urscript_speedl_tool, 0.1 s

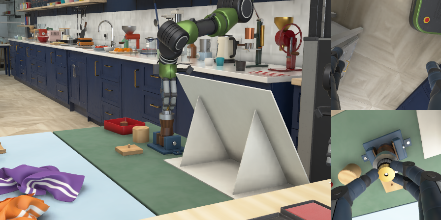R 6 255 1470, 0 100 -1, 23 -1 -97, 17, tips 0 -18 145, 12 15 146, -12 16 146. L 496 354 1228, 0 100 0, 62 0 79, 126, tips 0 75 145, 12 -74 147, -12 -74 147. Base. Camera 1204, 0 18 98, 100 0 0

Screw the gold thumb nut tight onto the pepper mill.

speedl(in_tool([0.003, 0.003, 0.001, -0.02, 0.00, 2.08]), a=5) # right
rq_move(251) # right
set_thumb([0.000, 0.000, 0.000]) # right
set_index([0.000, 0.000, 0.000]) # right
set_middle([0.000, 0.000, 0.000]) # right
speedl(in_tool([-0.003, 0.000, 0.001, 0.00, 0.00, 0.00]), a=5) # left
rq_move(0) # left
set_thumb([0.000, 0.000, 0.000]) # left
set_index([0.000, 0.000, 0.000]) # left
set_middle([0.000, 0.000, 0.000]) # left
set_base([0.000, 0.000, 0.00])
